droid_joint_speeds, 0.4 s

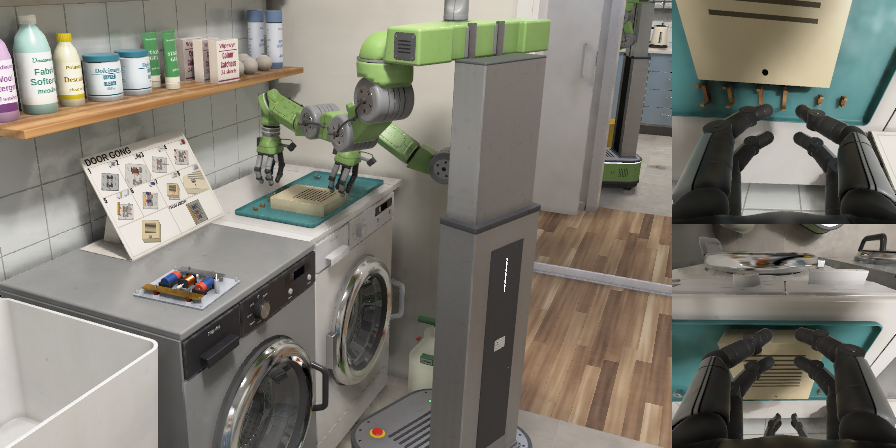R joints -27 -21 68 76 126 140 40, 462 -8 932, 22 10 -97, -40 92 1, 24, tips 18 -20 147, 18 20 146, -18 19 147, -18 -20 146. L joints -10 51 27 20 36 -116 -18, 699 93 933, 6 3 -100, -39 92 1, 24, tips 18 20 147, 18 -20 146, -18 -20 146, -18 20 146. Torso joints 701. Base. Camera -1098 1421 1573, 70 -63 -34, -67 -74 0

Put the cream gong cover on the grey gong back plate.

[0.00, 0.00, 0.00, 0.00, 0.00, 0.00, 0.00, 0.81, 0.000, 0.000, 0.000, 0.000, 0.000, 0.000, 0.000, 0.000, 0.000, 0.000, 0.000, 0.000, 0.00, 0.01, -0.01, 0.00, 0.00, 0.01, 0.00, 0.82, 0.000, 0.000, 0.000, 0.000, 0.000, 0.000, 0.000, 0.000, 0.000, 0.000, 0.000, 0.000, 0.000, 0.000, -0.013, -0.100]
